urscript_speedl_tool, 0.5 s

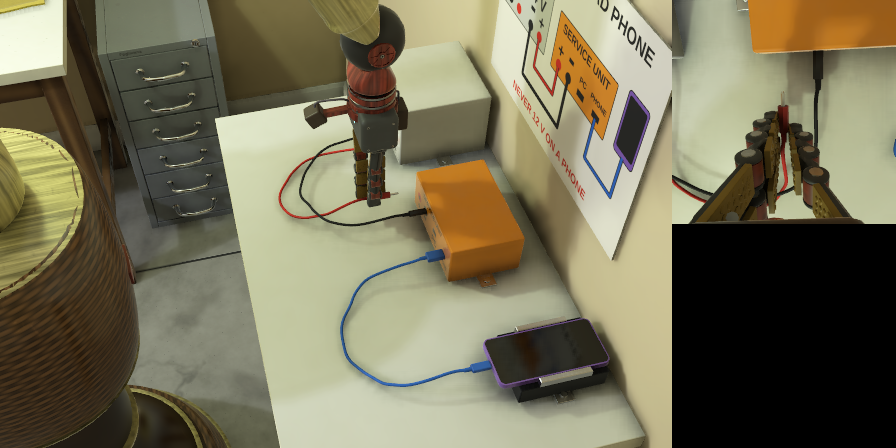R 25 858 838, 0 100 0, 22 1 -98, 8. Camera 921, -3 74 67, 100 3 0

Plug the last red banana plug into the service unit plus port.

speedl(in_tool([0.032, 0.001, 0.021, -0.01, 0.00, -0.02]), a=5)
rq_move(255)
